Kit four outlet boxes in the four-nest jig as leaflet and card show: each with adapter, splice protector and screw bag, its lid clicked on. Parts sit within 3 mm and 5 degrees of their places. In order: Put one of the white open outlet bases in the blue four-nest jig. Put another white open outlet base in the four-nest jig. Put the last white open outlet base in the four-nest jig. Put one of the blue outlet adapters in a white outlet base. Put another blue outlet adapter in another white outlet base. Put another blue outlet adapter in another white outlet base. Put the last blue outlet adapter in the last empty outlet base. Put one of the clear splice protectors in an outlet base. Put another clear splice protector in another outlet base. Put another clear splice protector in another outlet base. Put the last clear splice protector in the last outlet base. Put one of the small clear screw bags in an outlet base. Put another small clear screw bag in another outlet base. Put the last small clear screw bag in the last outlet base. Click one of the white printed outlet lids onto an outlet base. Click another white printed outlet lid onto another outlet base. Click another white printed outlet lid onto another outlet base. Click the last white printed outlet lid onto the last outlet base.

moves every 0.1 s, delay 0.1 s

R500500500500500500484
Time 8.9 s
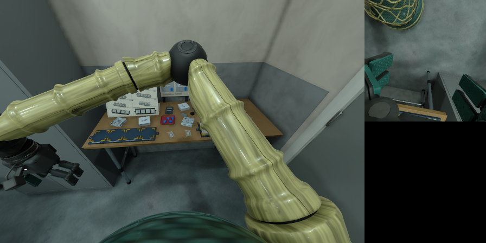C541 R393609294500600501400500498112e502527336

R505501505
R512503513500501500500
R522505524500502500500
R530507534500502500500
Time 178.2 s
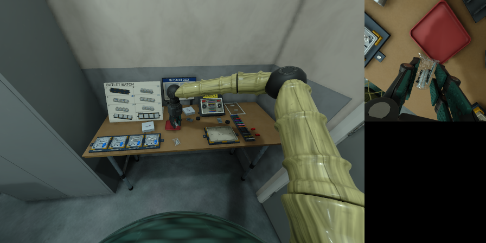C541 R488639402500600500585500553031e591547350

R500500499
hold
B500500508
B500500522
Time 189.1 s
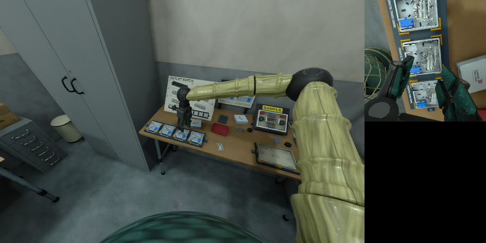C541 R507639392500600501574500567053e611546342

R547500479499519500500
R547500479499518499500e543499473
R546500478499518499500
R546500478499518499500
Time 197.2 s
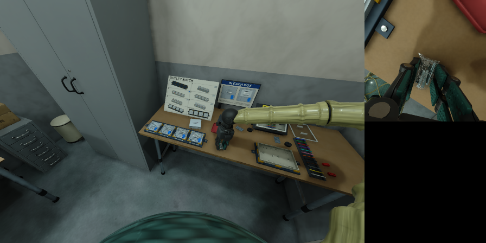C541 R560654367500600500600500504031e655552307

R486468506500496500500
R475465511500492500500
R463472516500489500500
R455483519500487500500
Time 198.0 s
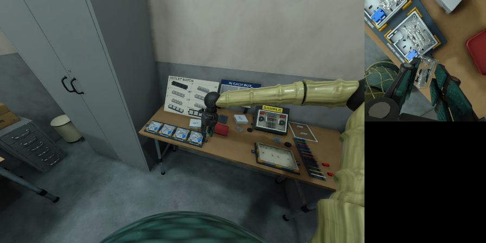C541 R532638380500600500595500532031e630544328

R450500522500485501500
R450500522501486501500
R451501522501486501500
R451500522501485500500
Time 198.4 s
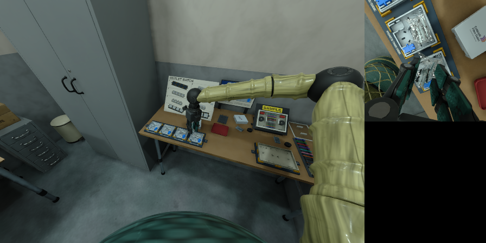C541 R510638389500600499586500552031e611544341

R450500522501485500500e454509523
R450500522501486501500
R451501522501486501500
R451501522501485501500
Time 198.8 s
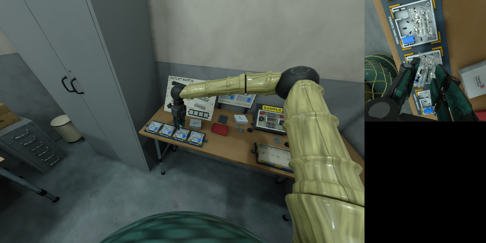C541 R489638399500600499573500569031e591548350

R450500523501485501500
R451500522501486500500
R452501522501486500500
R454504520501486501500
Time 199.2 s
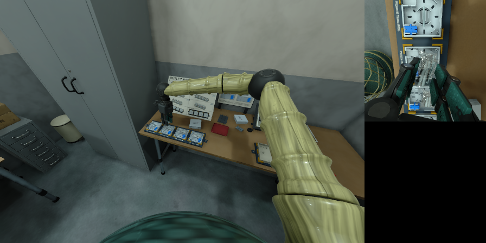C541 R468638408500600499556500583031e569553356

R460508519501488501500
R466511516501490500500
R477515511501493500500
R487517507501496500500
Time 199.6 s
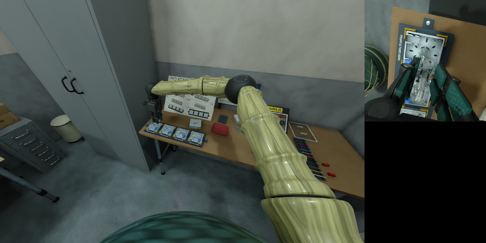C541 R451641415500600499541501591031e552559358

R496514504
R499508501
R500504500501500501500
hold
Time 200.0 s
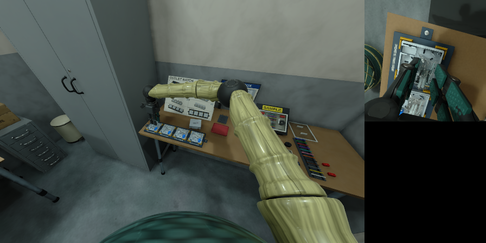C541 R449647417500600500539500592031e550562358

R501500500
hold
hold
R500503499500502500500
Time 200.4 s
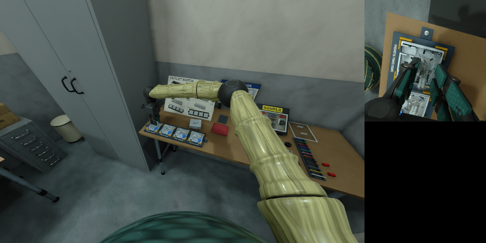C541 R449647417500600500539500592031e551562358

R501506499500503500500
R501507500
R500506500
hold
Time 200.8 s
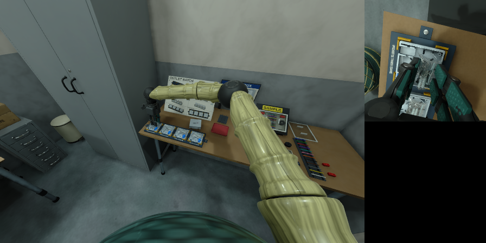C541 R450649417500600500541500591031e551563358

hold
R500500500
hold
R500500500
hold
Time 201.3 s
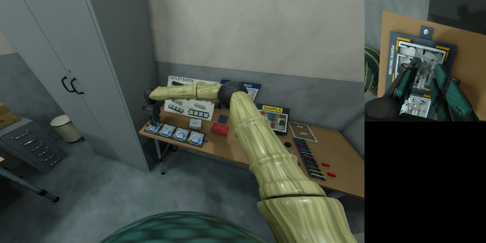C541 R450650417500600500541500591031e551563358

R500499500500500500517
hold
hold
hold
hold
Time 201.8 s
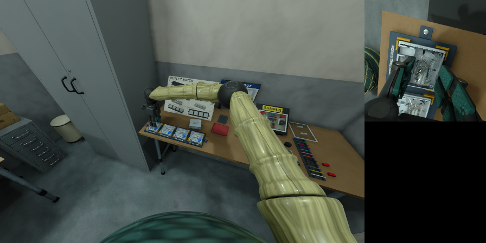C541 R450650417500600500541500591048e551563358

hold
hold
hold
hold
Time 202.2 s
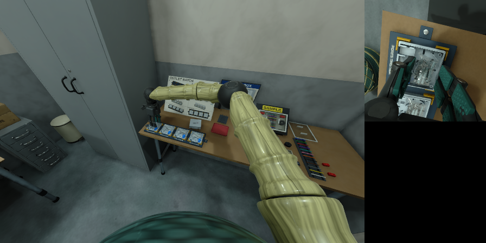C541 R450650417500600500541500591048e551563358

R498497499500498500500
R496494498500497499468
R497494498500497499500
hold
